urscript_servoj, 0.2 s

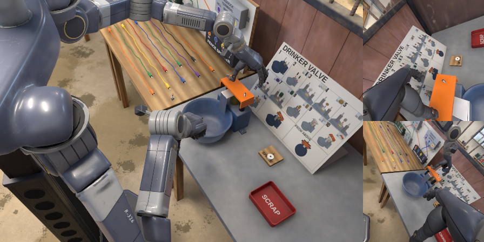R joints 56 53 -96 127 42 -73 23, 362 -62 233, 0 0 -100, 71 70 0, 96, tips 15 -12 123, 24 105 124, 6 106 125, -10 40 66, -22 39 60. L joints 34 73 -86 61 76 -49 -4, 656 165 204, -1 0 -100, -87 50 1, 85, tips 21 3 125, 24 -97 126, 7 -96 126, -10 -40 66, -21 -40 59. Torso joints 719. Base. Camera 225 -578 978, 15 61 -78, 97 -24 -1
servoj([0.9829, 0.9274, -1.6790, 2.2238, 0.7286, -1.2706, 0.4042]) # right
rq_move(0) # right
set_thumb([0.015, -0.012, 0.123]) # right
set_index([0.024, 0.105, 0.124]) # right
set_middle([0.006, 0.106, 0.125]) # right
set_ring([-0.010, 0.040, 0.066]) # right
set_little([-0.022, 0.039, 0.060]) # right
servoj([0.5965, 1.2819, -1.5064, 1.0676, 1.3253, -0.8476, -0.0685]) # left
rq_move(30) # left
set_thumb([0.021, 0.003, 0.125]) # left
set_index([0.024, -0.097, 0.126]) # left
set_middle([0.007, -0.096, 0.126]) # left
set_ring([-0.010, -0.040, 0.066]) # left
set_little([-0.021, -0.040, 0.059]) # left
set_torso([0.719])
set_base([0.000, 0.000, 0.0000])

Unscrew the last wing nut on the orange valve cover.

servoj([0.9833, 0.9263, -1.6812, 2.2227, 0.7265, -1.2690, 0.4039]) # right
set_index([0.023, 0.106, 0.124]) # right
set_little([-0.021, 0.039, 0.060]) # right
servoj([0.5896, 1.2837, -1.5036, 1.0326, 1.3505, -0.8421, -0.1065]) # left
rq_move(41) # left
set_thumb([0.015, -0.002, 0.125]) # left
set_index([0.024, -0.096, 0.126]) # left
set_little([-0.021, -0.040, 0.060]) # left
set_base([0.000, 0.000, 0.0001])
